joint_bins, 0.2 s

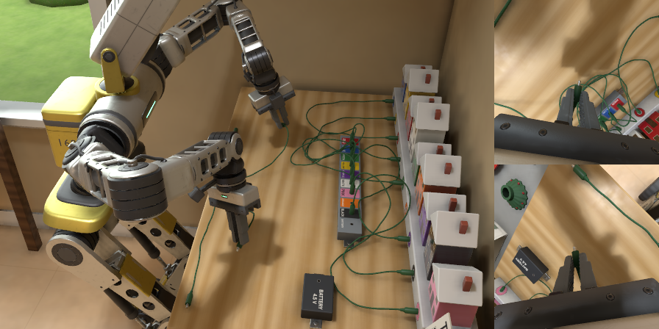R joints 126 47 -123 131 -89 85 22, 358 -229 89, 18 -28 -94, -79 53 -30, 11. L joints 115 54 -109 127 -97 84 12, 406 218 98, 30 12 -95, 82 48 32, 11. Torso joints 302. Base. Camera 509 -1078 951, -12 78 -61, 99 14 -2

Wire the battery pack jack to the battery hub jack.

134 145 125 129 115 115 142 0 125 103 131 122 115 111 179 0 128 128 128 128
